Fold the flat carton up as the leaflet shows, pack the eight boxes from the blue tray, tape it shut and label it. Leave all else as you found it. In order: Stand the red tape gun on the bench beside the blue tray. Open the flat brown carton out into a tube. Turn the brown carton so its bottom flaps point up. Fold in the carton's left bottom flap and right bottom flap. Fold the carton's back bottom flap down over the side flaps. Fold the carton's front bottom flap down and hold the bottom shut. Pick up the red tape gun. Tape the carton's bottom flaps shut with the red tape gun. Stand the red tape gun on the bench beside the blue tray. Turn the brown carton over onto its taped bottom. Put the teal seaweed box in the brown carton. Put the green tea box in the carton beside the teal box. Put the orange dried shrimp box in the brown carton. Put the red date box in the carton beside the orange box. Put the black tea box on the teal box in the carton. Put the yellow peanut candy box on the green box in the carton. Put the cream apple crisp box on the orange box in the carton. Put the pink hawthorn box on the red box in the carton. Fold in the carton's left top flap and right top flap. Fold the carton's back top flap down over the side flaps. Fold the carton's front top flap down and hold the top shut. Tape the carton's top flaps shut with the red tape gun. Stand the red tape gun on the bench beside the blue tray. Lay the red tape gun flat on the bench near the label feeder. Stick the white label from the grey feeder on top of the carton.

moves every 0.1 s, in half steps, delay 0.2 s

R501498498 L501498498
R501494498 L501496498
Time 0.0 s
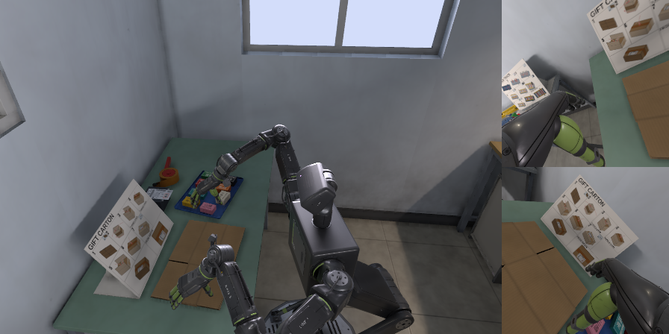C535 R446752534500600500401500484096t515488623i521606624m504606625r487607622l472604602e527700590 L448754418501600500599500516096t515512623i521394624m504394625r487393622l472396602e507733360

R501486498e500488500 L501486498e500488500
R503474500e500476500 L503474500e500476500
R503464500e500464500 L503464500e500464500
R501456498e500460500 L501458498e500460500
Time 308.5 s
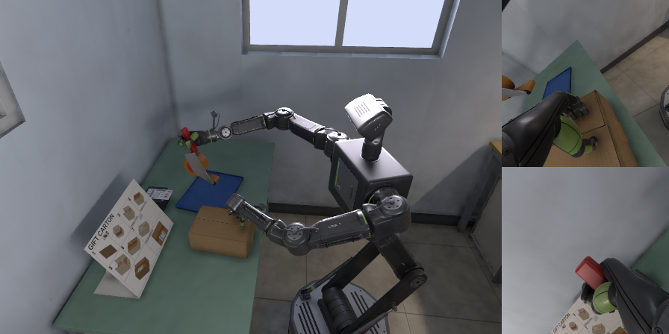C535 R411700573442500419419513558000t510553611i519532602m505536577r492526575l481527574e531695614 L486770524500600500494500400046t516484624i521424625m504421625r488420622l472418610e535718448

R436536393505498507500
R452546399505500507500
R466536416505502510500e467584396
R478546421505500507500e478588387
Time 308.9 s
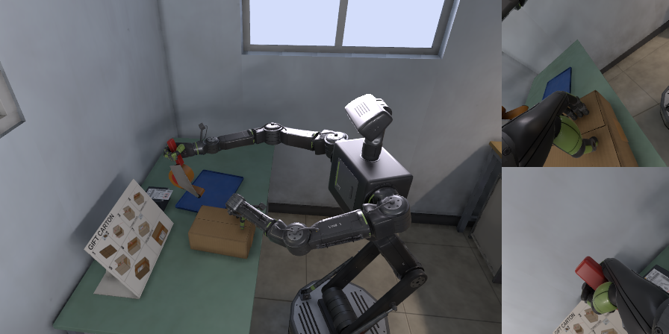C535 R398707554443498418418507557000t510553611i519532602m505536577r492526575l481527574e518708595 L486770524500600500494500400046t516484624i521424625m504421625r488420622l472418610e535718448

R479560414505502507500e482588364
R485594401506502502500e489592343
R495602407506502502500e498570357
R503570437e501536403
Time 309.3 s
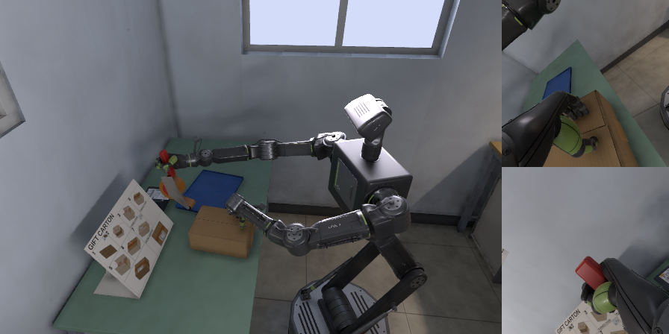C535 R393714540444496417417501556000t510553611i519532602m505536577r492526575l481527574e515723574 L486770524500600500494500400046t516484624i521424625m504421625r488420622l472418610e535719448

R506524474e498510462
Re494494495
Re493492499
R502492501502500501500e494490498
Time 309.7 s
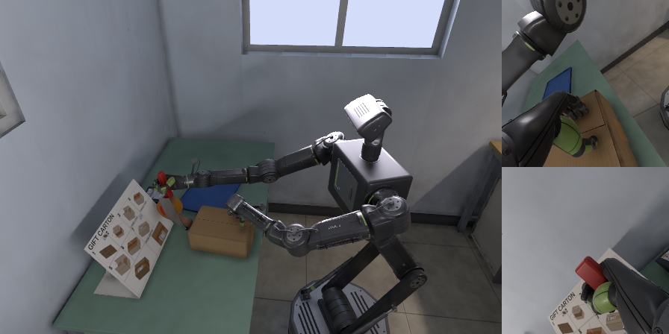C535 R393727528444497417417499556000t510553611i519532602m505536577r492526575l482527574e515729562 L486770524500600501494501400046t516483624i521423625m504421625r488420622l472418610e535718448

R501494498e494490498
Re497492497
hold
hold
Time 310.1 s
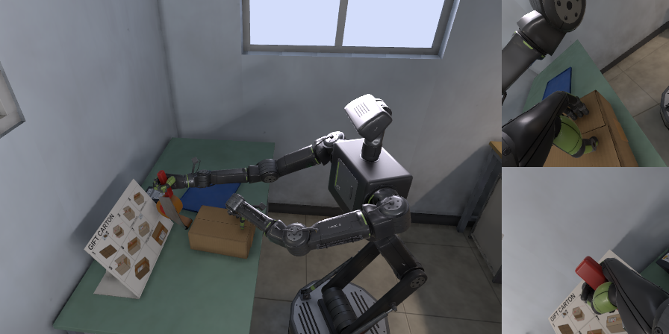C535 R393726529444496417417498556000t510553611i519532602m505536577r492526575l482527574e515728562 L486770524500600500494500400046t516484624i521424625m504421625r488420622l472418610e535718448

hold
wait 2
R506494500
hold
R506496500
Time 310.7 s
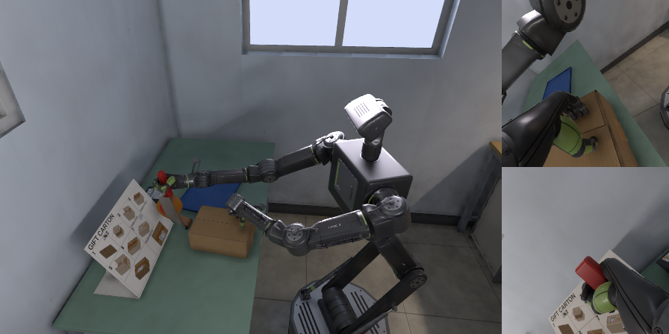C535 R393726529444496417417498556000t510553611i519532602m505536577r492526575l482527574e515728562 L486770524500600500494500400046t516484624i521424625m504421625r488420622l472418610e535718448

hold
hold
R515492497503498497500
R531492492502494494500
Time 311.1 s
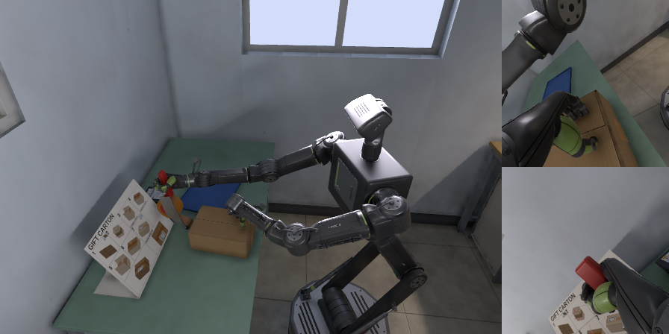C535 R393726529444496417417498556000t510553611i519532602m505536577r492526575l482527574e516729563 L486770524500600500494500400046t516484624i521424625m504421625r488420622l472418610e535718448

R539496488502492491500
R540500487502492491500
R539504488502494491500
R540508487502492488500
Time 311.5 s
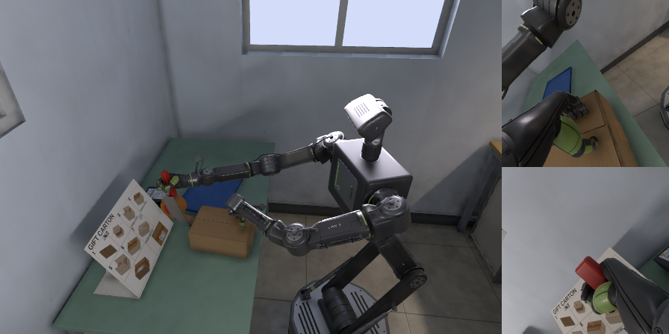C535 R399725528447499415415500553000t510553611i519532602m505536577r492526575l481528574e517725581 L486770524500600500494500400046t516484624i521424625m504421625r488420622l472418610e535718448

R536506491503494487500
R521506497t508529480
hold
Rt508528480
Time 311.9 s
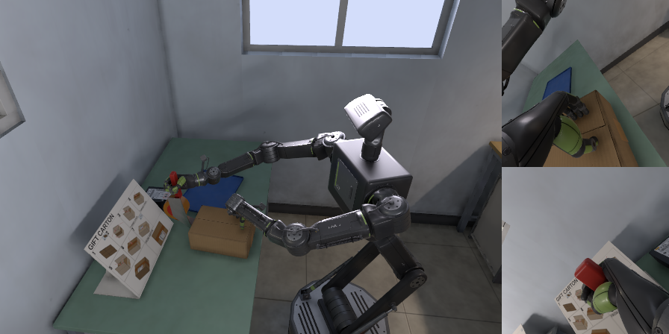C535 R407726526450502413413503550000t510554610i519532602m505536576r492527574l481529576e519718590 L486770524500600500494500400046t516484624i521424625m504421625r488420622l472418610e535718448

Rt509528480
R504498493500500494500
R512494492500506497500
R516488493498512499500
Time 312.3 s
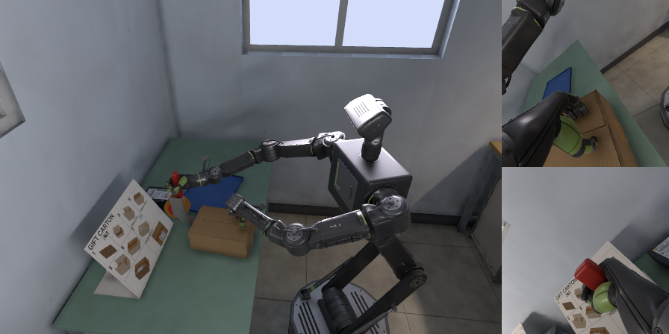C535 R407726526450502413413502550000t509554611i519532602m505537577r492527574l481529576e519719590 L486770524500600500494500400046t516484624i521424625m504421625r488420622l472418610e535718448

R510476495
R504468495500504494500
R502460494
R504460495
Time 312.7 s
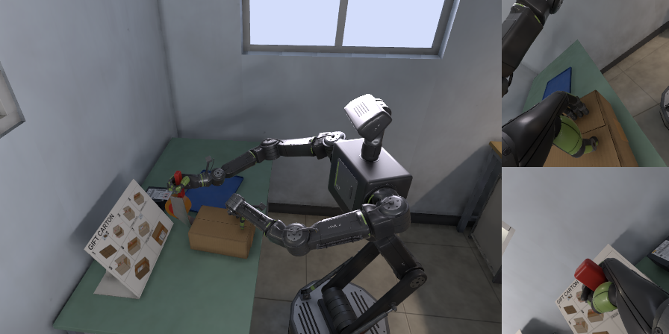C535 R409722526446499416416498554000t509554611i519532602m505537577r492527574l481529576e519716593 L486770524500600500494500400046t516484624i521424625m504421625r488420622l472418610e535718448

R505460497501500493500
R508466496501502496500
R514468493501502498500
R519472490502500501500
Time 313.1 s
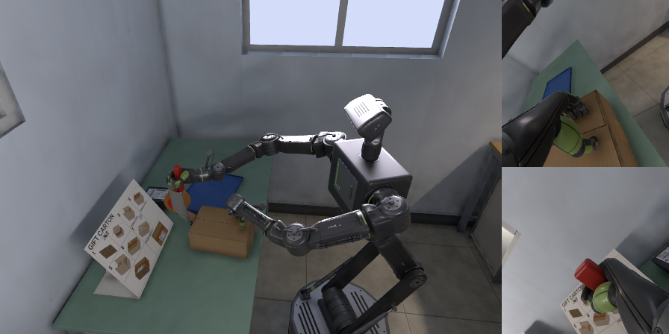C535 R410715526446498416416497554000t509554611i519532602m505537577r492527574l481529576e518711595 L486770524500600500494500400046t516484624i521424625m504421625r488420622l472418610e535718448

R523476491502500501500
R526484491503502503500
R529486491502502504500
R532490490502500504500
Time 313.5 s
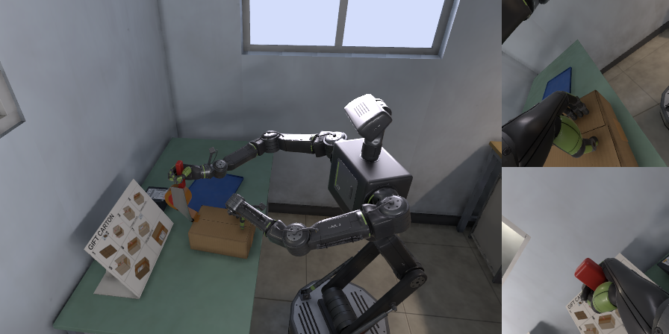C535 R414710524446497416416492554000t509554611i519532602m505537577r492527574l481529576e520710597 L486770524500600500494500400046t516484624i521424625m504421625r488420622l472418610e535718448

R535496490502500504500
R537500487503502505500
R537502487504502508500
R539504488502500510500
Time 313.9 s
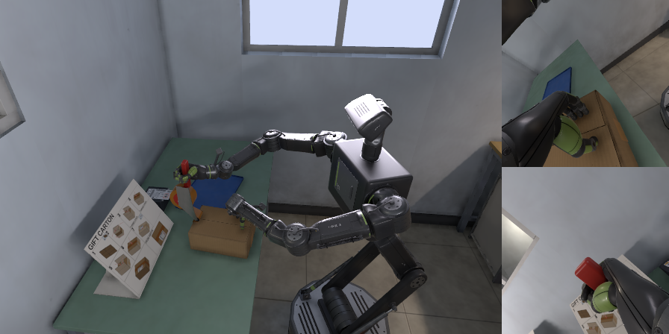C535 R421708523446495416417486554000t509555611i519532602m505537577r492527574l482529576e522711600 L486770524500600500494500400046t516484624i521424625m504421625r488420622l472418610e535718448

R542506488502500510500
R547508488502500510500
R551510486501500511500
R555512484501500511500
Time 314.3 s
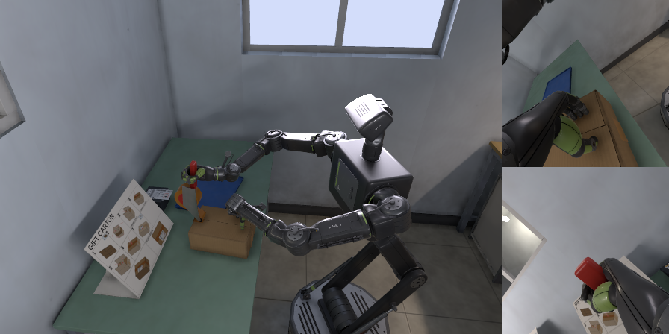C535 R429708520445493416419479555000t509555611i519532602m505537577r492527574l482529576e524713603 L486770524500600500494500400046t516484624i521424625m504421625r488420622l472418610e535718448

R557514483501500508500
R560514482499498507500
R565514482499498504500
R570514483
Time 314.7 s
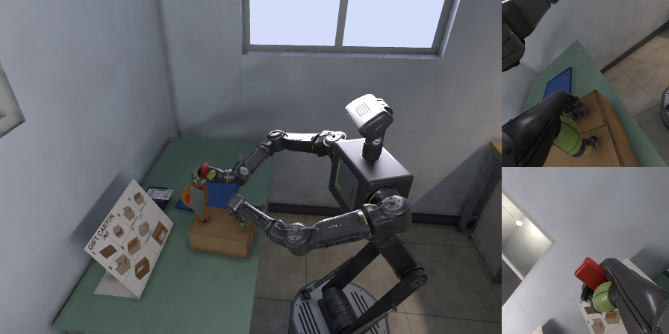C535 R441708517446491416421471554000t509555611i519532602m505537577r492527574l482529576e527715606 L486770524499600501494501400046t516484624i521424625m504421625r488420622l472418610e535718448

R572514483
R574514481496500499500
R574514481e507516501
R561514484e504510501
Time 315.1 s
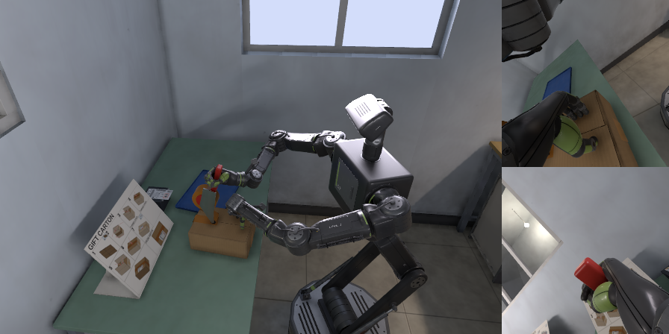C535 R456708514447490416422468554000t509555611i519532602m505537577r492527574l482529576e530717608 L486770524500600501494500400046t516484624i521424625m504421625r488420622l472418610e535718448

R532514490
R510514495
hold
hold
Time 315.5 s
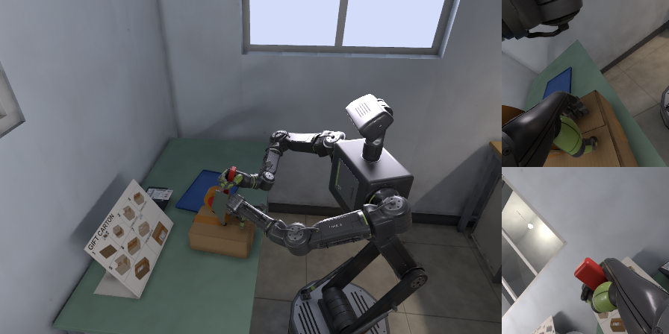C535 R466708511447489416423466554000t509555611i519532602m505537577r492527574l482529576e531717609 L486770524499600501494501400046t515483624i520424625m504421625r488420622l472418610e535719448

R500508497497500495500m500497499l502499497
R500502497
R500496497
R500492497
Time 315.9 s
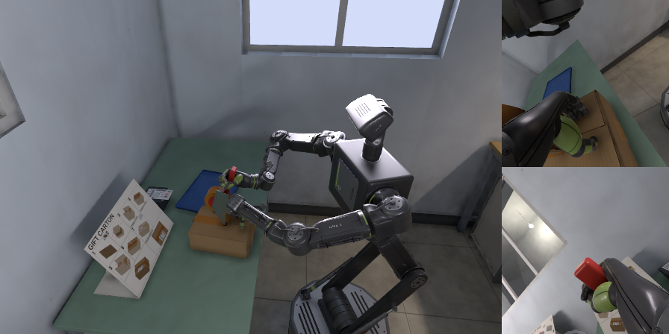C535 R466708511447490416422467553000t509555611i519532602m505537577r492527574l482529576e531717609 L486770524500600501494500400046t516484624i521424625m504421625r488420622l472418610e535719448

hold
Rm500498499l502499498
R503494497
hold
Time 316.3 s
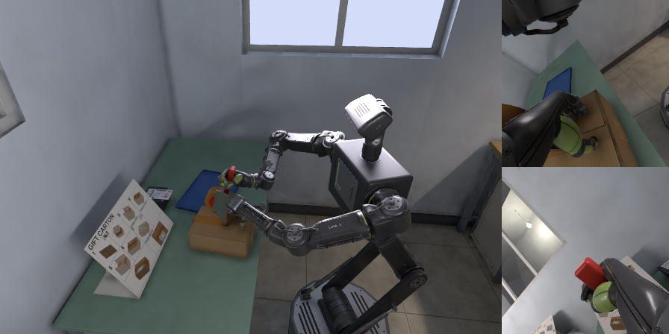C535 R466707511447489416422468553000t510556611i519532602m505538577r492527574l481529576e531717609 L486770524499600501494501400046t516484624i521424625m504421625r488420622l473418610e535719448

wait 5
R512508492500502503500 L500480484500496500500e497486482
R522516487499504507500 L496464468500490500500e497478463
R524516487500504506500 L489466454501478498500t500502500i500498500e503484450
R523514488499502502500 L486480446501466498500e507490443
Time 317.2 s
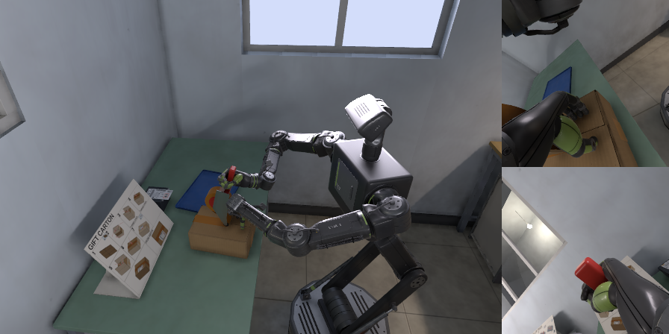C535 R467708511447488416423466554000t510556611i519532602m505538577r492527574l481530577e530719608 L486769522499600500496500400048t515484624i521422625m504421625r488420622l473418610e535716443

R522512493498502499500 L481486442503462500500
R522510495498502499500 L480486443503462500500
R524510494 L480488443501460498500
R525510492498500496500 L484494447500462497500
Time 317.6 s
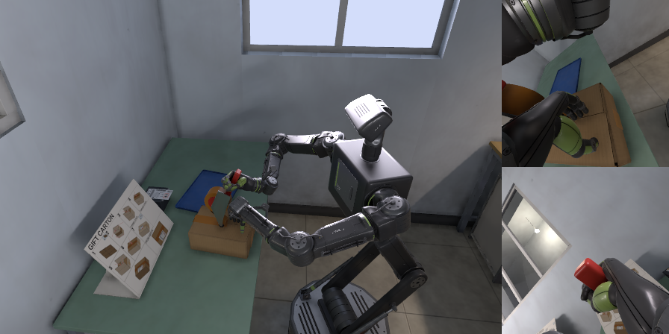C535 R471709509447485417426460554000t510556611i519532602m505538577r492527575l481531578e531721607 L484766511499600500518501402050t515486624i521421625m504421625r488420622l473418610e537715430

R537512490497500500500 L488510456501470498500r499499500
R554516486497502503500 L493528468501478498500
R574522481500502506500 L497538482
R586524479501502508500e505540478 L498536493
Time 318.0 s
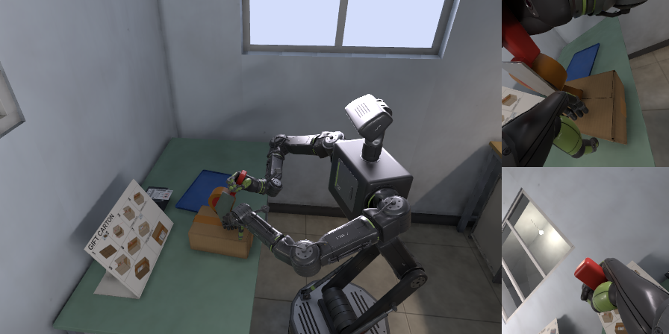C535 R478709507447484417428456554000t510556611i519532602m505538577r492527575l481530578e531724606 L481767502499600501542501409050t515486624i521420625m504421625r488420622l473418610e540716423

R588526480499500510500e508542475 L501522498
R585528480498500509500e508544472 L503518497496500499500
R582528480498500509500 Lm500499501
R581528479498500509500
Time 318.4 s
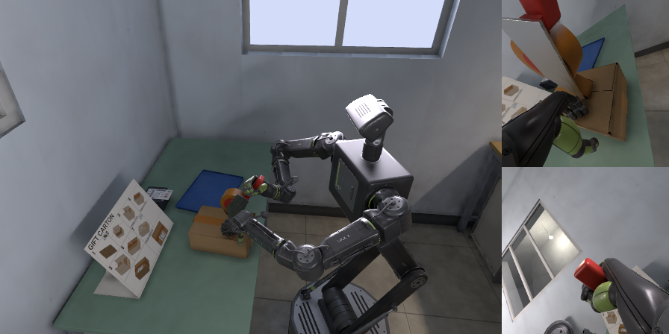C535 R496712503449481416435445553000t510556611i519532602m505538577r492527575l481531578e533731603 L480771501499600502545503411049t515486624i521422625m504421625r488420622l473418610e540718423

R575526482496500505500 Li501497501m499498501
R567524486496500502500
R554522488496500502500e512536473 Li501496501m499497501
R549520489496498502500e511532475
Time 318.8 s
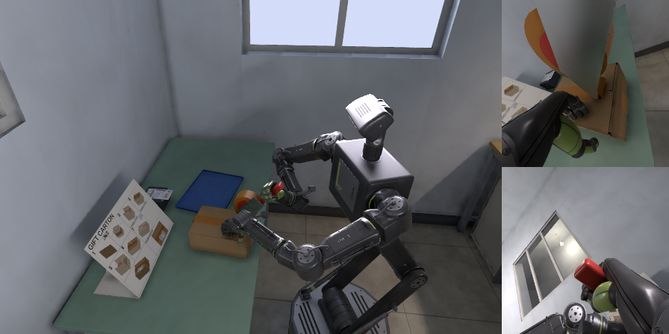C535 R513716499451477416443436551000t510556611i519532602m505538577r492527575l481531578e535739598 L480771501499600502545503411048t515486624i521423625m504422625r488420622l473418610e540718423

R547524490496496505500e512528479 Li501496501
R547528490498496512500 Li500495501
R549532489500494518500 Lm500497501
R550534487503494524500 Li500495501
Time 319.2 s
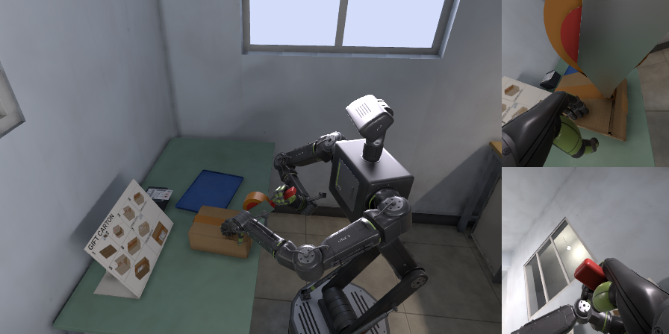C535 R524720497454475415450429548000t510556611i519532602m505538577r492527575l481531578e537742596 L480771501499600502545503411049t515486624i521422625m504421625r488420622l473418610e540718423

R550534487506494526500 Li500494501
R550532487508492528500 Lm500497502
R550530487507492529500e496506486
R547524490508494531500 Li500494501
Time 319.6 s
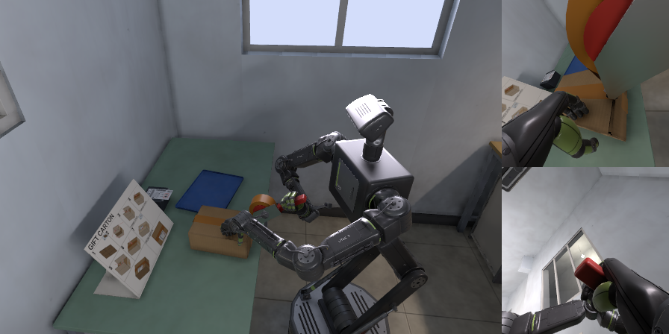C535 R535727494463471411464417542000t510556611i519532602m505538577r492527574l481530577e538745595 L480771501499600502545503411049t515486624i521422625m504421625r488420622l473418610e540718423

R529512493506496521500l502500500 Li500493501
Lm500496501
R500498500502500504500
R499498502502500504500 Li500492500
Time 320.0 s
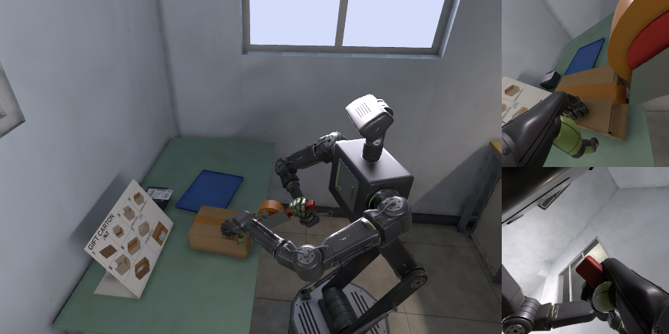C535 R544732492472470409476410537000t510556611i519532602m506539577r492526574l481528576e538746593 L480771501499600502545503411049t515486624i521422626m504421625r488420622l473418610e540718423

R500498500503500505500
hold
R500498500502500504500 L504518498
hold
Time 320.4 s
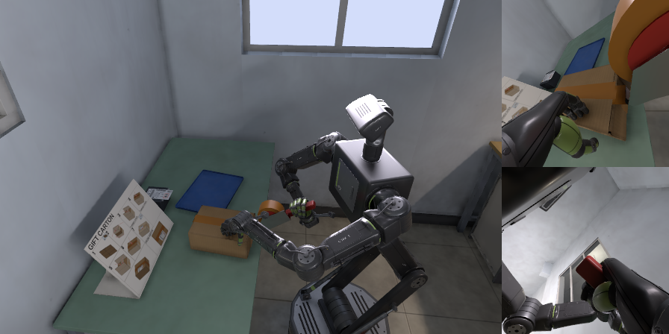C535 R544732492472470409478410537000t510556611i519532602m506539577r492526574l482528576e537745593 L480771501499600502545503410050t515486624i521422625m504421625r488420622l473418610e540718423

R500500500502500504500 Li499492500
R508516499504502511500
R517536496503502518500 Li499492501
R515544497502502520500
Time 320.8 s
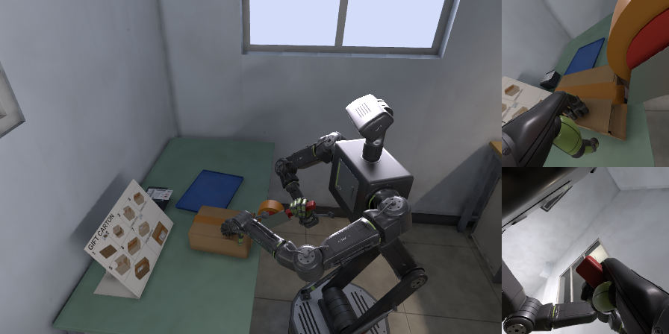C535 R544732492472469409479410537000t510556611i519532602m506539577r492526574l482528576e538746592 L480771500499600502545503411050t515486624i521420625m504420625r488420622l473418610e540718423

R508540499503502518500
R497530500507500519500
R489520501509498523500e483484499 Li500494500
R486512504512494529500e475472505 Li500495500m500498501
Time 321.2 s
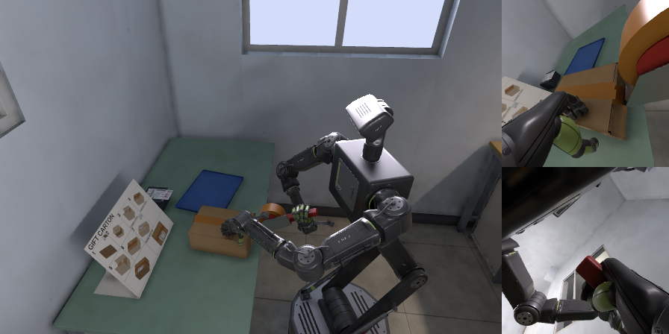C535 R546741492474467409491407537000t510556611i519532602m506539577r492526574l482528576e539748590 L480771500499600502545503411051t515486624i521419626m504420625r488420622l473418610e540718423

R489508504515492529500e474468509
R492502501512496520500
R494498500
Li500496500m500498501
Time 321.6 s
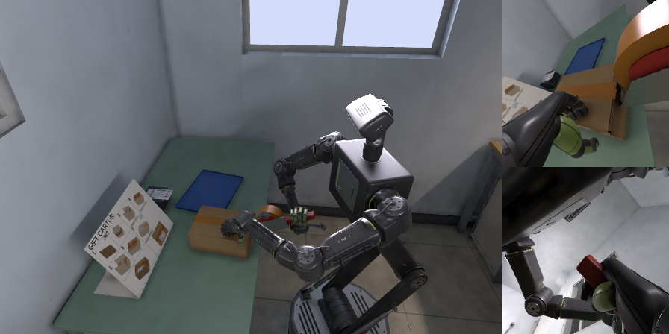C535 R545744492483470406505405530000t510556611i520533602m506539578r492526574l482528576e535744591 L480771500498600502545503411051t515486624i521420626m504420625r488420622l473418610e540718423

Lm500499501
R496498502505498510500
R493504502508496512500
R492512501512494513500
R492522501510494513500 Li500497500
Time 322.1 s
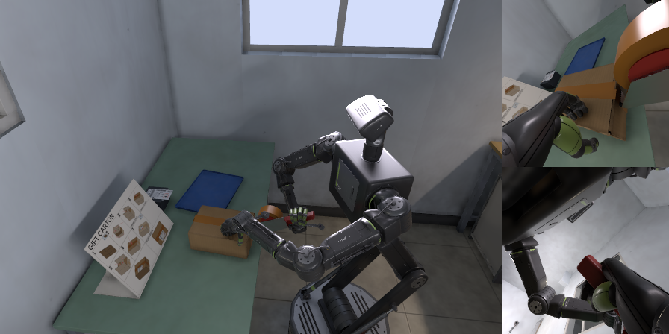C535 R545745492484471406506404528000t510556611i520533602m506539578r492526574l482528576e534743592 L480771500498600502545503411051t515486624i521420625m504420625r488420622l473418610e540718423

R492524501 L504518498495500496500
R497506500503498503500
R504480498501500496500 Li501499501m500500502
R510450498498500487500e498490509 Lm500501502
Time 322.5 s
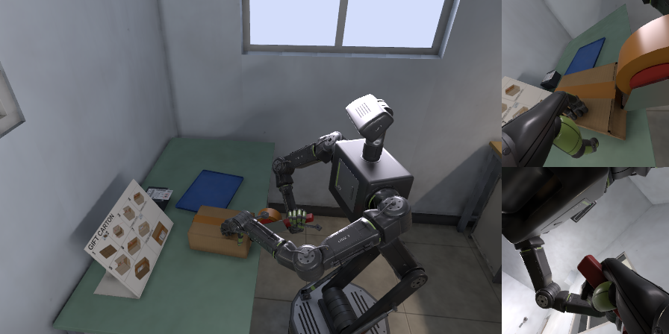C535 R544750492487474404507403525000t510556611i520533602m506539578r492526574l482528576e535744591 L480771501498600502545503411052t515486624i521419625m504419625r488420622l473418610e540718423

R510428498496500480500e500488513 Li501499501
R497412500495500478500e499482520
R486402504497500476500e495474525 Li501499500
R479398506497500476500e492470522 Lm500500501
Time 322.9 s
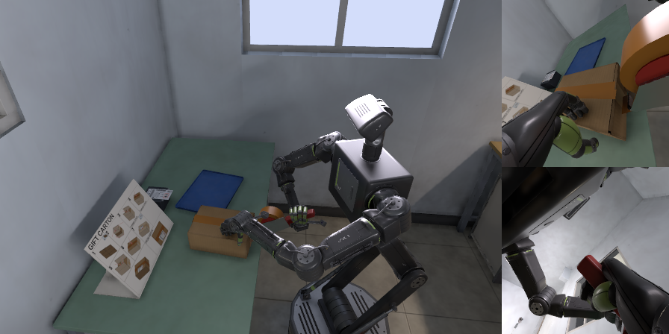C535 R545738492483473405493405529000t510556611i520533602m506539578r492526574l481528576e535742594 L479771501498600503545503411051t515486624i521420626m504420626r488420622l473418610e540718423

R476396506495500475500e494474519
R478396505495500475500e493476515
R480406504497500476500e491478508
R489442504499500486500e493486502 Li501500500
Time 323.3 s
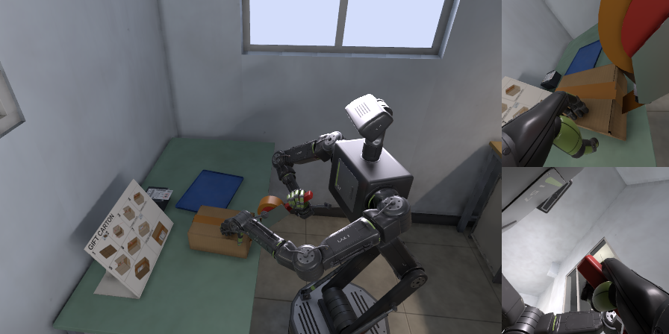C535 R540716493477472407473410534000t510556611i520533602m506539578r492526574l481528576e533736599 L479771501498600503545503411051t515486624i521420626m504421625r488420622l473418610e540718423

R497478500e497494500
Re500498500
R503498500
L507514495i500501500
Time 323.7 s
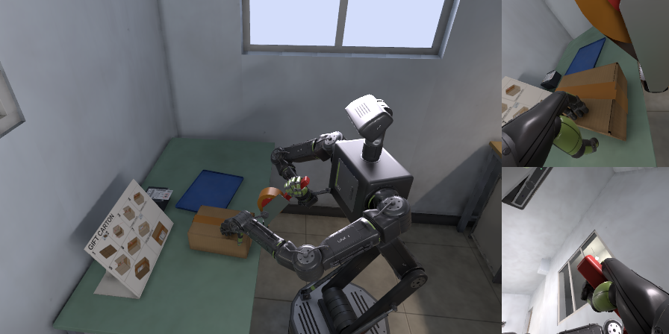C535 R538706494474473407464414535000t510556611i520533602m506539578r492526574l481528576e533735599 L479771501498600503545503411051t515486624i521420626m504421625r488420622l473418610e540718423

L508496496
L508474496
L504454498m500501500e493468496
R503492500 L503446500m500501499
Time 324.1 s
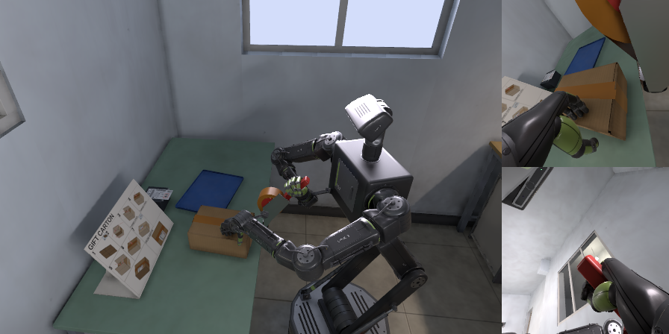C535 R537706494474473407464414536000t510556611i520533602m506539578r492526574l481528576e533735599 L480770500499600501545501411051t515486624i521420626m504420626r488420622l473418610e540717422

R498470509504498508500 L506466500
R490446515504494514500 L504486498m500500499
R482442493506490524500e476440516
R476450464510488532500e462442492
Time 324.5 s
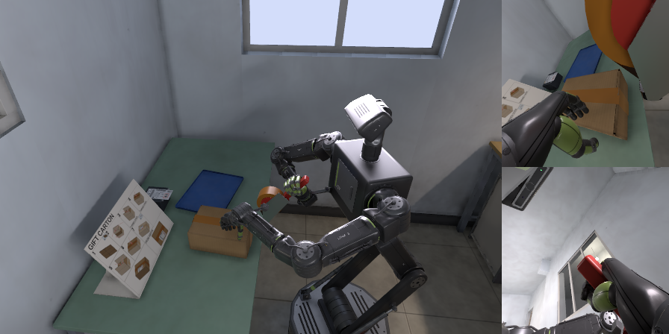C535 R537702495476472407466413535000t510556611i520533602m506539578r492526574l481528576e532730603 L480762500500600500545500411050t515486624i521421626m504421626r488420622l473418610e539712422

R460452451516490534500e463440485
R444448455521496531500e471432494
R428446470525504526500e482426509
R417448487524510521500e493428518 L504498501
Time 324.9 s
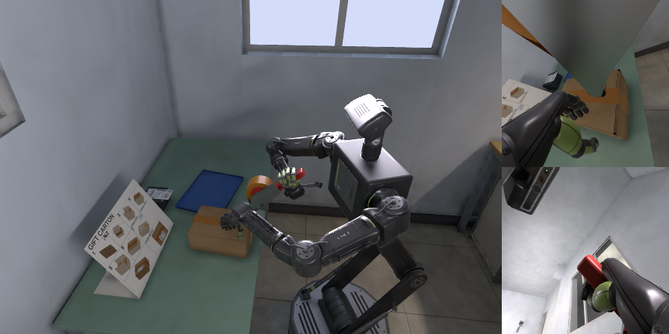C535 R529691488489476404482405525000t510556611i520533602m506539578r492526574l481528576e524717601 L480762500500600500545500411050t515486624i521421626m504421625r488420622l473418610e539712422

R411452503522514511500e504436527
R408456516520518504500e513448532
R409460527518520500500e518456531
R411462537517520496500e523458535
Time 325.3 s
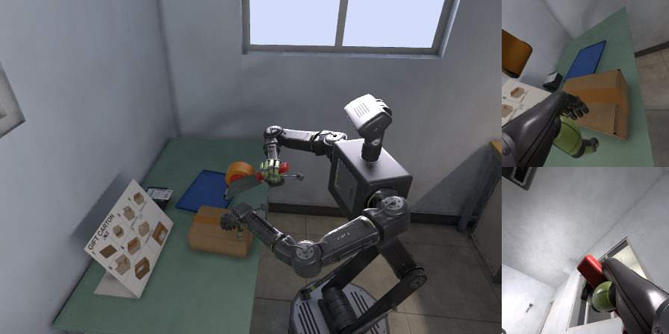C535 R510681487484490402493401511000t510556611i520533602m506539578r492526574l481528576e524704606 L480762500500600500545500411050t515486624i521421626m504421625r488420622l473418610e539712422

R416464547514520493500e527466536
R421468553512520489500e530472536
R424472562510520488500
R429476565509520487500
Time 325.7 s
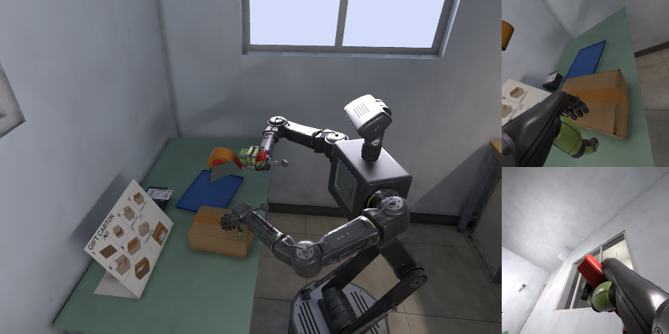C535 R490674497470501405488401503000t510556611i520533602m506539578r492526574l481528576e530697613 L480762500500600500545500411050t515486624i521421626m504421625r488420622l473418610e539712422

R432478571506520484500
R438480576504520483500
R443484580503518481500
R447488584501518480500
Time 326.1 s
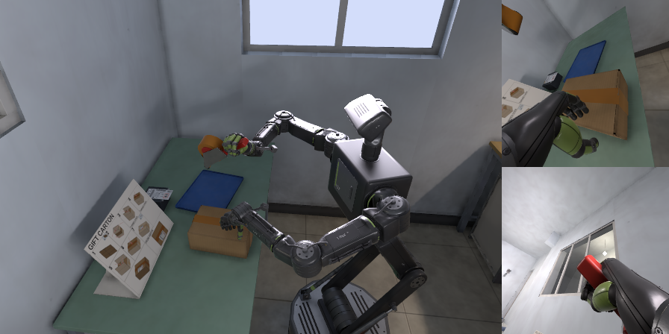C535 R473670513457509410474403503000t510556611i520533602m506539578r492526574l481528576e538694620 L480762500500600500545500411050t515486624i521421626m504421625r488420622l473418610e539712422

R452492588500518479500
R460496584500516479500
R480496551500510487500
R496496515
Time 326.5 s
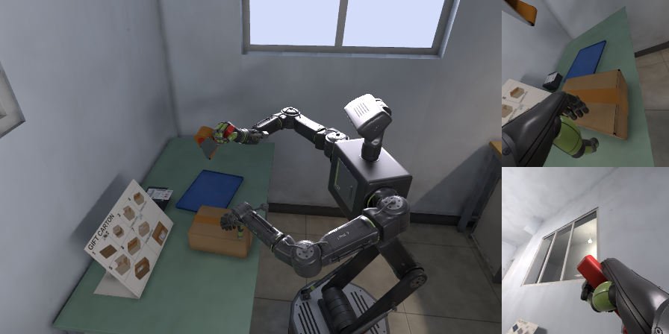C535 R461669532448515416459409509000t510556611i520533602m506539578r492526574l481528576e547693626 L480762500500600500545500411050t515486624i521421626m504421625r488420622l473418610e539712422

hold
hold
R505496497503500500500
hold
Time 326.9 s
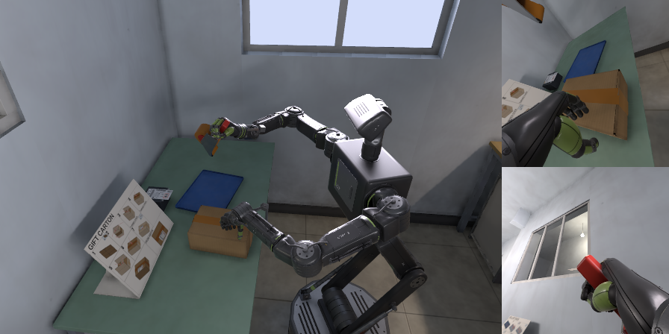C535 R459669537446516417456411511000t510556611i519533602m506539578r492526574l481528576e547693627 L480762500500600500545500411050t515486624i521421626m504421625r488420622l473418610e539712421

L504496501
R505494497504500501500 L506494502
L506496500
hold
